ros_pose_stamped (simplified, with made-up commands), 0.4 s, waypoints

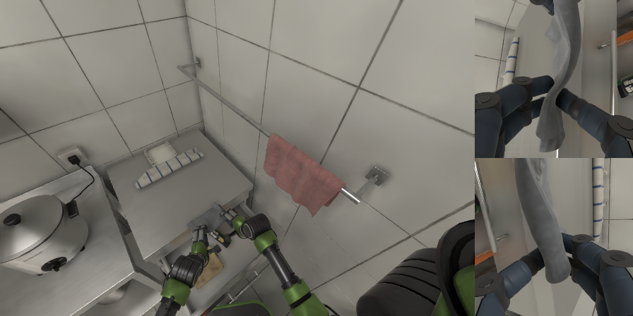R 501 -9 322, 72 55 -44, 38 21 90, 0, tips 0 -9 146, 12 7 148, -12 6 148. L 446 87 322, 92 -10 -37, -38 -22 -90, 0, tips 0 8 143, 12 -8 145, -12 -8 146. Base. Head -8 48. Camera 110 -11 1140, 66 -9 -74, -14 -99 0
right_pose: {position: {x: 0.5008, y: -0.0085, z: 0.3221}, orientation: {x: 0.400, y: 0.747, z: 0.483, w: 0.221}}
right_gripper: {position: 0.0000}
right_thumb: {thumb_x: 0.0000, thumb_y: -0.0093, thumb_z: 0.1464}
right_index: {index_x: 0.0115, index_y: 0.0072, index_z: 0.1476}
right_middle: {middle_x: -0.0115, middle_y: 0.0062, middle_z: 0.1483}
left_pose: {position: {x: 0.4465, y: 0.0867, z: 0.3221}, orientation: {x: -0.628, y: 0.539, z: -0.463, w: 0.318}}
left_gripper: {position: 0.0000}
left_thumb: {thumb_x: 0.0000, thumb_y: 0.0076, thumb_z: 0.1434}
left_index: {index_x: 0.0115, index_y: -0.0084, index_z: 0.1450}
left_middle: {middle_x: -0.0115, middle_y: -0.0084, middle_z: 0.1456}
base: {forward: 0.0000, left: 0.0000, turn_left: 0.000}
head: {pan: -0.139, tilt: 0.838}

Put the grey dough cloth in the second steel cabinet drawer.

right_pose: {position: {x: 0.4534, y: 0.0290, z: 0.3264}, orientation: {x: 0.421, y: 0.778, z: 0.427, w: 0.186}}
right_thumb: {thumb_x: 0.0000, thumb_y: 0.0016, thumb_z: 0.1416}
right_index: {index_x: 0.0115, index_y: -0.0014, index_z: 0.1437}
right_middle: {middle_x: -0.0115, middle_y: -0.0041, middle_z: 0.1436}
left_pose: {position: {x: 0.3992, y: 0.1253, z: 0.3257}, orientation: {x: -0.668, y: 0.541, z: -0.440, w: 0.258}}
left_thumb: {thumb_x: 0.0000, thumb_y: 0.0048, thumb_z: 0.1424}
left_index: {index_x: 0.0115, index_y: -0.0061, index_z: 0.1440}
left_middle: {middle_x: -0.0115, middle_y: -0.0063, middle_z: 0.1448}
head: {pan: -0.142, tilt: 0.838}
